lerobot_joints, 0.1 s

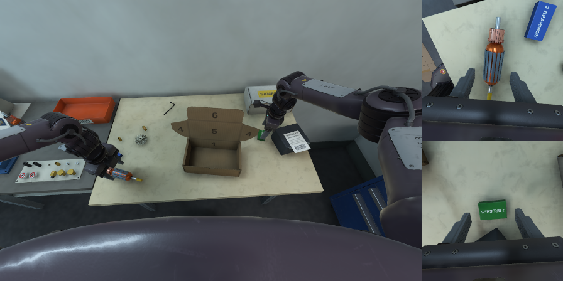R joints 79 29 -111 52 -58 12 -137, 597 -254 835, 3 10 -99, 97 -26 0, 74. L joints 75 75 -105 103 -62 -10 11, 385 386 856, 0 0 -100, 97 -26 0, 59. Torso joints 807. Base. Head 0 58. Camera 125 1 1503, 53 0 -85, 0 -100 0
{"right_j1.pos": 78.6, "right_j2.pos": 28.7, "right_j3.pos": -111.2, "right_j4.pos": 52.4, "right_j5.pos": -58.0, "right_j6.pos": 12.0, "right_j7.pos": -136.8, "right_grip.pos": 67, "left_j1.pos": 74.9, "left_j2.pos": 74.9, "left_j3.pos": -105.0, "left_j4.pos": 102.9, "left_j5.pos": -61.7, "left_j6.pos": -10.5, "left_j7.pos": 11.0, "left_grip.pos": 54, "t1.pos": 806.5, "forward.pos": 0.0, "left.pos": 0.0, "turn_left.pos": 0.0, "pan.pos": 0.0, "tilt.pos": 58.1}

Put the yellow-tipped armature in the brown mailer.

{"right_j1.pos": 78.6, "right_j2.pos": 28.7, "right_j3.pos": -111.2, "right_j4.pos": 52.3, "right_j5.pos": -58.0, "right_j6.pos": 12.1, "right_j7.pos": -136.9, "right_grip.pos": 67, "left_j1.pos": 74.1, "left_j2.pos": 74.3, "left_j3.pos": -105.2, "left_j4.pos": 102.0, "left_j5.pos": -60.8, "left_j6.pos": -10.5, "left_j7.pos": 10.4, "left_grip.pos": 54, "t1.pos": 806.4, "forward.pos": 0.0, "left.pos": 0.0, "turn_left.pos": 0.0, "pan.pos": -0.1, "tilt.pos": 58.0}
